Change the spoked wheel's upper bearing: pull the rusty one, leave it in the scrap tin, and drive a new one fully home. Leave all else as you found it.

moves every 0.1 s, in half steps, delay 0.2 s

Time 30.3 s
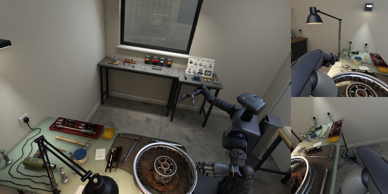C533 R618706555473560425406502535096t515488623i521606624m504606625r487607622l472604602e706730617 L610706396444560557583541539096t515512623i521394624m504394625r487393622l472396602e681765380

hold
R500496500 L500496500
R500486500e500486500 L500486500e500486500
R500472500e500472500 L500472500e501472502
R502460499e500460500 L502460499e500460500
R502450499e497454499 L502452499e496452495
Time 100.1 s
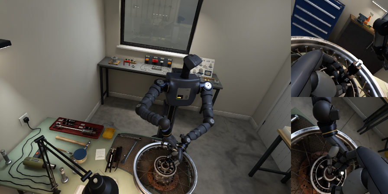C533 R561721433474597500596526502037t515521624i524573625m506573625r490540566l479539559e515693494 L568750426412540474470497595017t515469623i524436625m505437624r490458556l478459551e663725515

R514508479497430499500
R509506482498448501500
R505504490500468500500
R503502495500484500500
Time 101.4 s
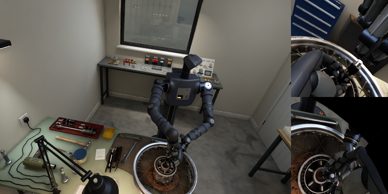C533 R566725426482597482569526568037t515521624i524573625m506573625r490540566l479539559e536685487 L568750426412540474470497595017t515469623i523436625m505437624r490458556l478459551e663725515

R502544499
R502540499
R500536500
R500526500
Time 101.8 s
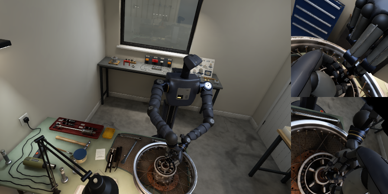C533 R566733426482597482569525568037t515521624i524573625m506573625r490540566l479539559e536689487 L568750426412540474470497595017t515469623i523436625m505437624r490458556l478459551e663725515

R500516500
R500508500
hold
hold
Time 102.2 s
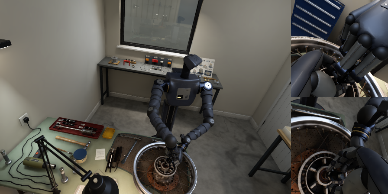C533 R566738426482597482569526568037t515521624i524573625m506573625r490540566l479539559e536692488 L568750426412540474470497595017t515469623i523436625m505437624r490458556l478459551e663725515

Rt500506500i500493500m500493500
Rt500512500i500488500m500488500
Ri500487500m500488500
Rt500502499i500498499m500498499
Rt501515495i498492497m499492496r500500499l500500499
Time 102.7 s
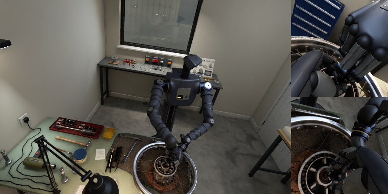C533 R566738426482597482569525568026t515526624i524567626m506567626r490540566l479539559e536692488 L568750426412540474470497595017t515469623i523436625m505437624r490458556l478459551e663725515

Rt504533485i497485493m499484492r500500497l500500497
Rt506544475i496477490m499478488
Rt505537481i497480492m499481491r500500497l501500497
Rt503529487i499483494m501484493r500500497l501501497
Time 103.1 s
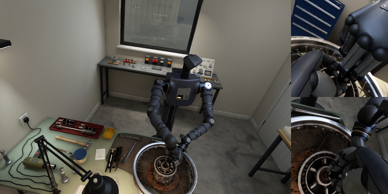C533 R566739426482597482569525568013t516533623i523561624m506562624r490540565l479539558e536692488 L568750426412540474470497595017t515469623i523436625m505437624r490458556l478459551e663725515

Rt503531484i501480492m503483492
Rt500527487i499484494m502485493r500500497l500500498
Rr500500497l500500498 Lt501470486m501516492
Rt497523490i500487495m500488494l500500498
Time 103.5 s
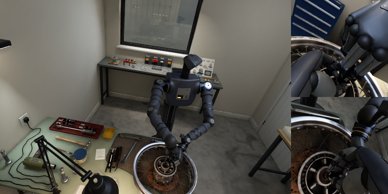C533 R566738426482597482569525568010t518535623i522560625m505561624r490540561l479540555e536692488 L568750426412540474470497595017t515469623i523436625m505437624r490458556l478459551e663725515

R500500500498502501500t497520492i500489496m500489495r500501498l500501498
R500500500498512501500t497522491i499488496m500488495e487496500 Lm499515493
R501500497501528502500t497522491r500501499l500501499
R501500496501548502500t496517493i498492497m500490496r499501499l500501499
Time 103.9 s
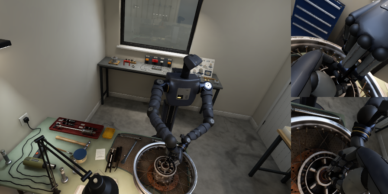C533 R566738426482597482569526568011t518535623i524560625m505561624r490540558l479540552e535692488 L568750426412540474470497595017t515469623i523436625m507437624r490458556l478459551e663725515

R501500497500566500500
R499500496500582500500t499520492i498492497m500488495r499501499
R498500494498592501500t503524490i498491496m500485493r500502499
R498500494498596501500t505530486i498488495m500481491
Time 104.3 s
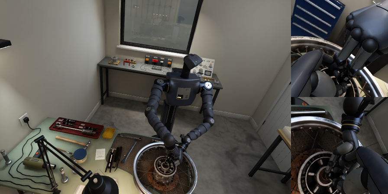C533 R566738426477597488585526546011t514534623i523558624m506563625r490541557l478541551e530694489 L568750426412540474470497595017t515468623i523435625m507437624r490458556l478459551e663724515

R498500494498596501500e451520523
R498500494500596500500t505531485 L501504502
R496500495500596500500
R494500496501596502500t507530486i498491496m496482492 Lt501472488i498518494m499517492
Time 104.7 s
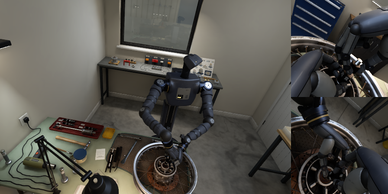C533 R566738426475597507593526473011t512534623i523557624m509563625r490543556l478542551e520699494 L568750426412540474470497595017t515468623i523435625m507436624r490458556l478459551e663724515

R493498498501596502500t507528487i498492497
R495500497501598502500
R495500497501598502500t506525489i499493497m499484493
R496500499501596502500t504519493i499495498m500488495e509498495
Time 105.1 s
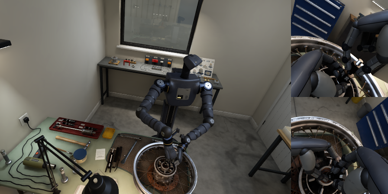C533 R566738425487597522551526418010t512534623i523556624m506563625r490543556l478542551e514702497 L568750426412540474470497595017t515468623i523435626m507436624r490458556l478459551e663725515

R496500499500596500500t503517494m500489496
R496500501500596500500i499495499
R496500501502596499500
R496500501502596499500
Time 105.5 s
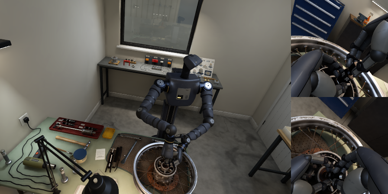C533 R566738425505597525483526405011t514534623i523558624m506562625r490543556l478542551e516703497 L567750426412540474471497596017t515468623i523436625m507436624r490458556l478459551e663725515

R499500503503596501500
R499500504503596501500
R499500504500594500500e542486482
R501500504500594500500e525454479 Lt503470487i498516495
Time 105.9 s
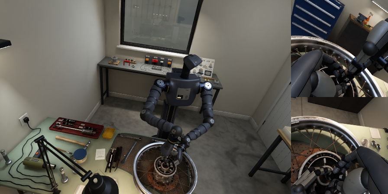C533 R565738425521597516423526441011t514533623i524557624m506562625r490543556l478542551e525705494 L568750426412540474471497596017t514468623i523436625m507437624r490458556l478459551e663725515

R499500504502590499500e516438478
R501500504502580499500e517444482
R501500502500564500500e518460485
R503500501500544500500t503520493i498495498m500488495
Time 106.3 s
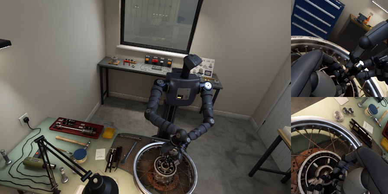C533 R566738426526597500403526498011t514534623i524557625m506562625r490543556l478542551e532697490 L568750427412540474471497596017t514469623i524436626m507437624r490458556l478459551e663725515

R502500499499526498500t503518493m500489495e511490494
R500500500501512497500t503519493m500488495
R500500500t504522491i499492497m499487494
Rt504526489i499490496m499485493
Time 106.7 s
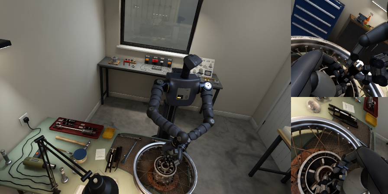C533 R566738426523597489412525540011t515534623i523558624m506562625r490543556l478542551e535691488 L568750427412540474471497596017t514468623i524436626m507437624r490458556l478459551e663725515

Rt504528487m499484492 Lt505470487i497516494m498516491
Rt502517494i498494498m500490496
Rt500503500i499499500m500498500
Rt500498500i499502500m500501500
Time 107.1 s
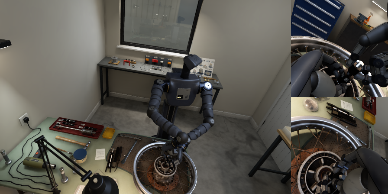C533 R565738426523597489413526541010t515534623i524557624m507562625r490543556l478542551e535691488 L568750426412540474471497596017t514468623i523436626m507437624r490458556l478459551e663725515

Rt500498500i500503500m500503500
Rt500497499i500504500m500504500
Rt500494500i500508500m500506500r500499501l500499501
Rt500489500i500513500m500507500r500497503l501497503
